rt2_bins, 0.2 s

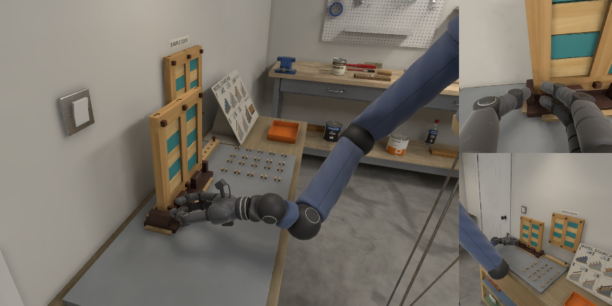R 802 16 91, 97 -1 -26, -4 -99 -13, 18, tips 0 -21 176, 15 19 178, -15 19 178. Base. Camera 492 643 637, 23 -85 -46, -96 -28 4

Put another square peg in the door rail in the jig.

0 130 129 129 128 128 128 226 128 128 128 128 128 128 128 128 128 128 128 128
